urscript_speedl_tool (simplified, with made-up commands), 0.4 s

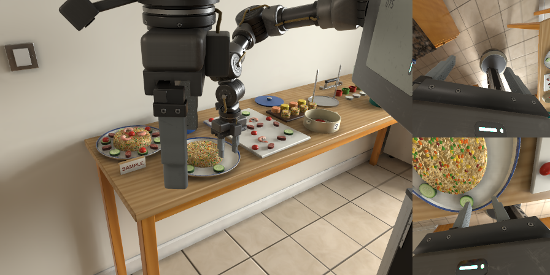R 77 541 935, 0 100 0, 82 0 57, 46. L -23 164 300, 0 100 0, 5 0 100, 110. Camera 604, 0 46 89, 100 -1 0

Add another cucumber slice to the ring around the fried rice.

right: speedl(in_tool([0.029, 0.239, -0.026, -0.01, 0.00, -0.27]), a=5)
right: rq_move(148)
left: speedl(in_tool([0.000, 0.000, 0.000, 0.00, 0.00, 0.00]), a=5)
left: rq_move(0)
